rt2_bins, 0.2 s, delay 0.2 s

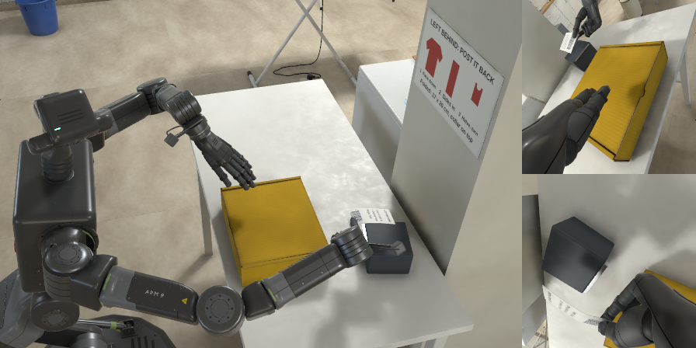R 726 -159 147, 36 93 -9, -2 -9 -100, 0, tips 15 39 125, 17 49 125, 6 45 63, -10 43 56, -22 42 51. L 428 100 139, -8 6 -99, -80 59 11, 30, tips 56 -104 75, 27 -143 96, 4 -153 102, -18 -145 98, -40 -123 86. Base. Camera 256 -1066 1187, 19 73 -66, 97 -25 0

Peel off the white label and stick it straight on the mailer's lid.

0 106 141 132 125 129 133 255 128 128 128 128 128 128 128 128 128 128 128 128 128 128 128 134 136 129 129 129 117 178 128 128 128 128 128 128 128 128 128 128 128 128 128 128 128 128 128 128
